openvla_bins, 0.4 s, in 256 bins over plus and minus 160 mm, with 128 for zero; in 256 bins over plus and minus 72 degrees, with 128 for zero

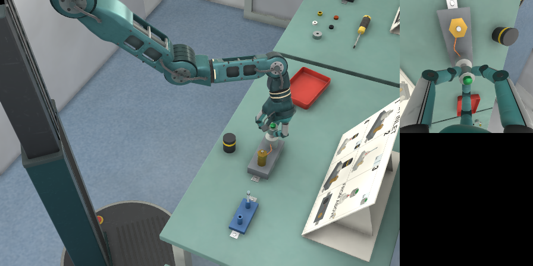R 228 -15 1553, -5 52 85, -45 -77 44, 25, tips 0 -20 152, 17 10 151, -19 11 151. Base. Camera 1272, -5 -66 -75

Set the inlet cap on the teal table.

129 127 127 125 82 77 17 128 128 128 128 128 128 128 128 128 128 128 128
